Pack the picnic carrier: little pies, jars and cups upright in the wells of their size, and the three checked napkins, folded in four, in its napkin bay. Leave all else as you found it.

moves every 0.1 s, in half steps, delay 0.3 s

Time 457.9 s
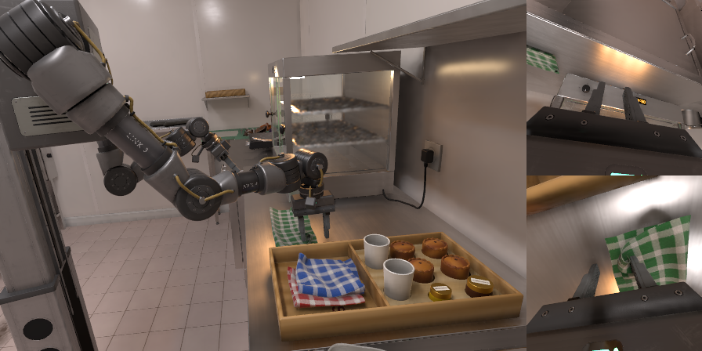C517 R528616455505600500400505495055e457563419 L470589548557581514477500597033e375579510

hold
hold
hold
hold
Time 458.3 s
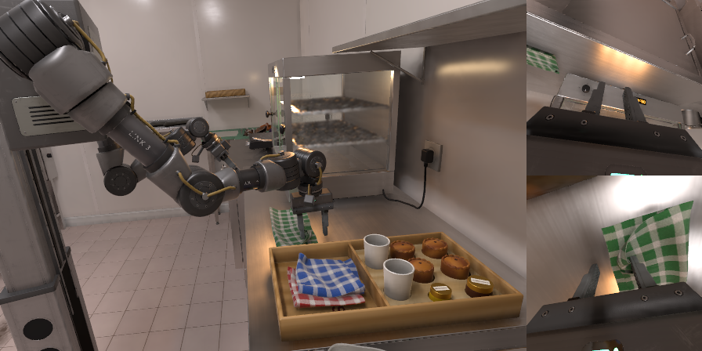C517 R528616460505600500400505495055e458561421 L470589548557581514477500597033e375579510

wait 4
R501498494
R501498487
R501500478
R502500471
R504500468
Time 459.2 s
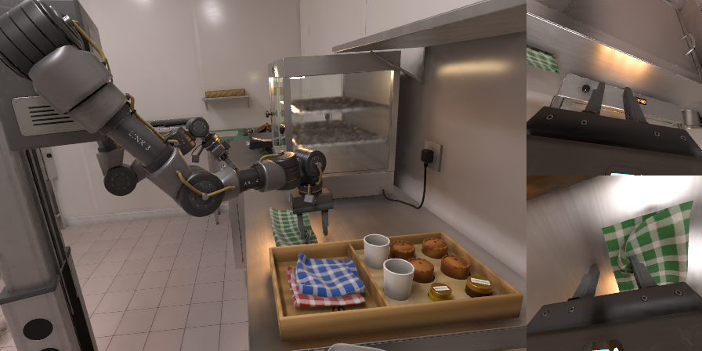C517 R528615459505600500400505495055e458561421 L470589548557581514477500597033e375579510

R504500468
R501500469
R501500469
R503500470
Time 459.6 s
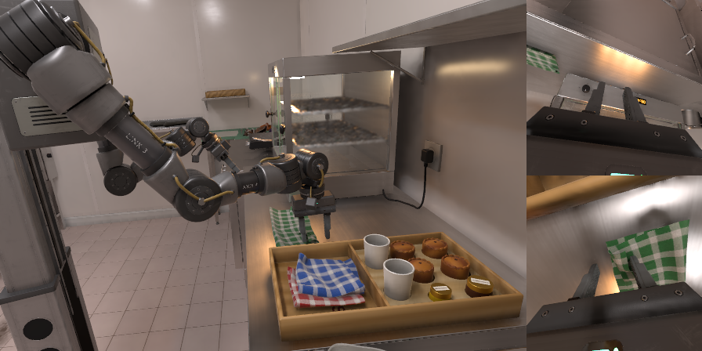C517 R529615453505600500400505494055e457563418 L470589548557581514477500597033e375579510

R503500470
R503498474
R502498480
hold
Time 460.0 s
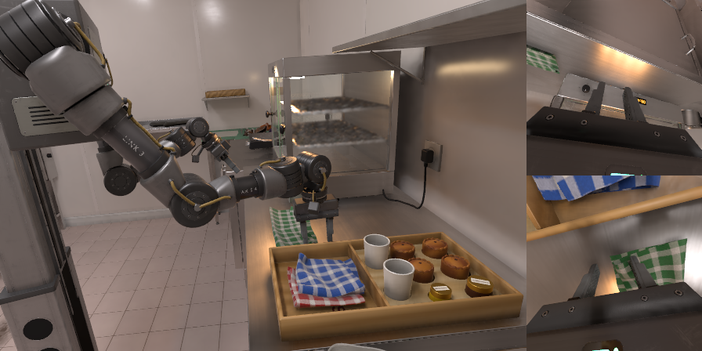C517 R529616447505600500400505495055e456564415 L470589548557581514477500597033e375579510

hold
hold
R500500500
hold
